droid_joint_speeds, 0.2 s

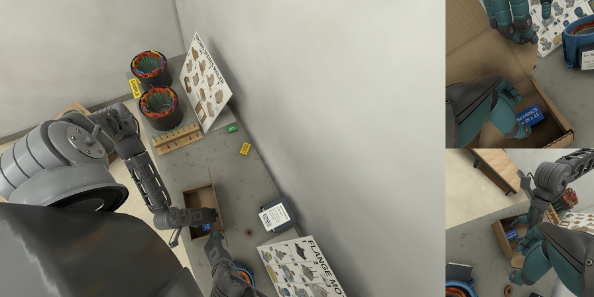R joints 51 31 -125 132 6 -63 22, 137 -29 170, 27 -21 -94, -11 96 -24, 42, tips 15 18 124, 21 75 125, 4 75 125, -12 76 121. L joints 13 47 -103 112 -39 -57 100, 129 91 54, -4 -9 -99, -93 37 0, 49, tips 15 -15 125, 21 -79 126, 3 -79 125, -13 -79 121. Torso joints 613. Base. Head 55 69. Camera 192 46 931, 21 30 -93, 82 -57 0

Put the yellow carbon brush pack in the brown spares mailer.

[0.01, 0.00, 0.00, 0.01, 0.00, 0.00, 0.00, 0.57, 0.000, 0.000, 0.000, 0.000, 0.000, 0.000, 0.000, 0.000, 0.000, 0.000, 0.000, 0.000, 0.31, 0.65, -0.12, 0.71, 0.25, 0.05, -0.32, 0.49, 0.000, 0.000, 0.000, 0.000, 0.000, 0.000, 0.000, 0.000, 0.000, 0.000, 0.000, 0.000, -0.002, 0.000, 0.000, 0.00, 0.00, 0.00]
